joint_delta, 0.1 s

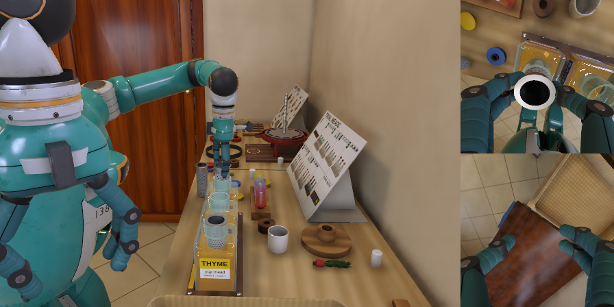R joints 105 119 -64 117 118 -106 -11, 301 -431 336, 1 0 -100, 78 63 1, 58, tips 0 -38 145, 12 37 146, -12 37 147. L joints 105 61 -73 114 -77 92 -2, 414 133 207, -1 4 -100, 21 -98 -4, 29, tips 0 23 144, 12 -23 146, -12 -24 146. Torso joints 455. Base. Camera 458 -685 544, -3 94 -34, 100 3 0

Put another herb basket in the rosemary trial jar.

R501501501500501499500500t500500500i500500500m500500500 L492499496505490492502485t500471486i500525491m500526490 B500500500
